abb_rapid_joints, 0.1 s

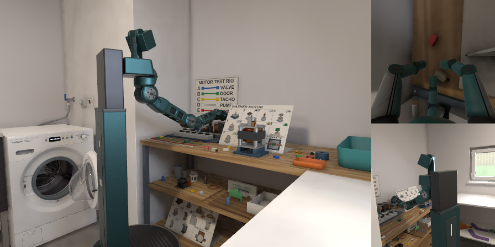R joints -9 55 50 -48 -38 -137, 820 18 57, 57 -25 -78, -76 20 -62, 35, tips 0 -26 152, 23 13 152, -22 13 152. Torso joints 494. Base. Camera -374 -1225 296, 50 86 -10, 87 -50 0
MoveAbsJ [-9.2,55.1,49.6,-47.9,-38.4,-137.4], vmax, fine, tool0;
g_MoveTo 35.1;
Set_thumb [0.0,-26.0,152.2];
Set_index [22.6,13.1,152.2];
Set_middle [-22.1,12.8,152.2];
Set_torso [494.3];
Set_base [0.0,0.0,0.0];

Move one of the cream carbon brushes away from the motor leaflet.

MoveAbsJ [-9.2,54.7,49.8,-47.9,-38.2,-137.2], vmax, fine, tool0;
g_MoveTo 35.2;
Set_thumb [0.0,-26.3,152.2];
Set_index [22.6,12.9,152.3];
Set_middle [-21.4,12.7,152.1];
